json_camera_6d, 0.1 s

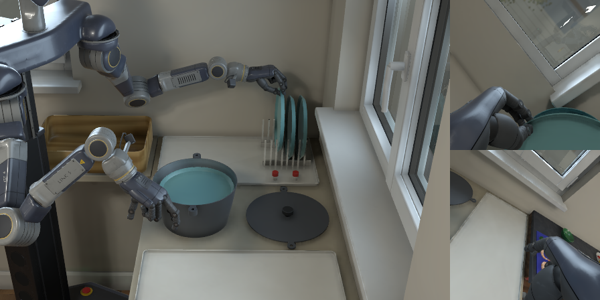R -178 172 1558, -1 86 51, 96 14 -22, 96, tips 15 -13 123, 24 106 124, 6 106 125, -10 40 66, -21 39 60. L 195 -201 2175, 65 65 39, -76 56 33, 0, tips 15 -42 123, 24 -52 125, 6 -52 124, -10 -41 57, -21 -41 52. Base. Camera 1206, 1 -86 -51
{"right": {"position": [-0.178, 0.172, 1.558], "rotation": [0.264, -0.492, 0.830, 0.964, 0.143, -0.223], "gripper": 0.096, "thumb": [0.015, -0.013, 0.123], "index": [0.024, 0.106, 0.124], "middle": [0.006, 0.106, 0.125], "ring": [-0.010, 0.040, 0.066], "little": [-0.021, 0.039, 0.060]}, "left": {"position": [0.195, -0.201, 2.175], "rotation": [0.002, 0.514, -0.858, -0.759, 0.560, 0.334], "gripper": 0.000, "thumb": [0.015, -0.042, 0.123], "index": [0.024, -0.052, 0.125], "middle": [0.006, -0.052, 0.124], "ring": [-0.010, -0.041, 0.057], "little": [-0.021, -0.041, 0.052]}, "base": [0.000, 0.000, 0.000]}

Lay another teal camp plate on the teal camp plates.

{"right": {"position": [-0.178, 0.172, 1.558], "rotation": [0.264, -0.492, 0.829, 0.964, 0.143, -0.223], "gripper": 0.096, "thumb": [0.015, -0.013, 0.123], "index": [0.024, 0.106, 0.125], "middle": [0.006, 0.106, 0.125], "ring": [-0.010, 0.040, 0.066], "little": [-0.021, 0.039, 0.060]}, "left": {"position": [0.195, -0.243, 2.148], "rotation": [0.002, 0.516, -0.857, -0.758, 0.559, 0.335], "gripper": 0.000, "thumb": [0.023, -0.085, 0.092], "index": [0.017, -0.028, 0.111], "middle": [0.005, -0.031, 0.109], "ring": [-0.011, -0.042, 0.057], "little": [-0.021, -0.041, 0.051]}, "base": [0.000, 0.000, 0.000]}
